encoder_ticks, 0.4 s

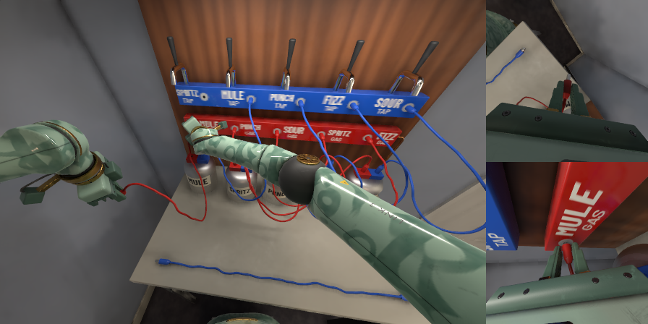R joints 80 -18 -89 37 17 -35 -30, 695 185 266, 86 41 -31, -7 -50 -87, 21. L joints 90 75 -86 130 108 -105 30, 401 334 244, 23 9 -97, 83 51 24, 14. Torso joints 374. Base. Camera 136 -1 615, 72 -1 -69, -2 -100 0
2959,1846,1035,2467,2243,1648,1704,21,3073,2896,1073,3522,3276,852,2387,14,374,0,0,2048

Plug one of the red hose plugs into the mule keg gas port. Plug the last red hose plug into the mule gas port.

2951,1859,1045,2511,2221,1603,1733,0,3073,2897,1073,3523,3276,852,2387,0,374,0,0,2048
